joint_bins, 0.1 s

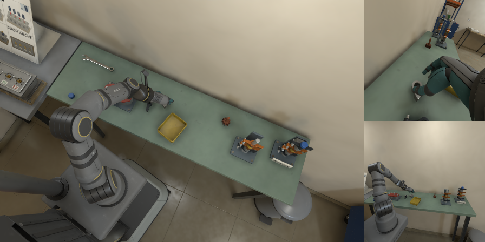R joints -56 27 -38 116 -47 39 155, 503 46 61, 47 5 -88, 10 -99 0, 25, tips 13 14 105, 12 65 105, 6 36 62. Torso joints 532. Base. Camera 138 -218 1084, 29 13 -95, 58 -81 6

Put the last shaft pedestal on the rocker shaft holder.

132 120 127 133 118 116 111 78 128 128 128 128 128 128 128 128 128 128 128 128 128
